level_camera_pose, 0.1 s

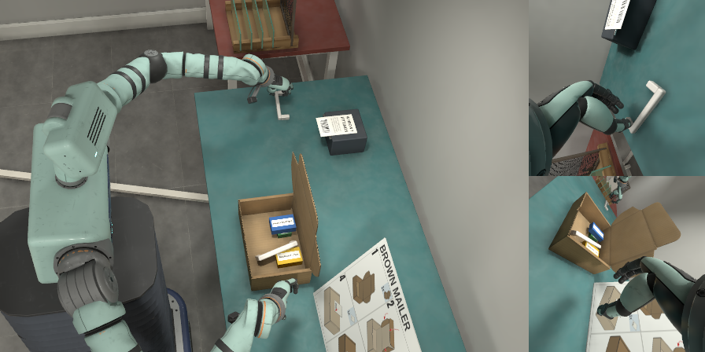R 94 1421 636, 32 95 6, 32 -17 93, 54, tips 12 6 105, 18 73 106, 3 73 105. L 87 1497 1395, -4 92 38, -100 0 -10, 22, tips 13 -22 105, 18 -57 106, 4 -57 106. Base. Camera 1563, 2 81 58, 100 -3 0
R523855409532595506532483593054t500500500i500500500m500500500 L522874599496592538400500490022t500500500i500500500m500500500 B500500500

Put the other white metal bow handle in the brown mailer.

R524855409532595506532483593055 L522880598496592538400500490029t500504500i500497500m500497500
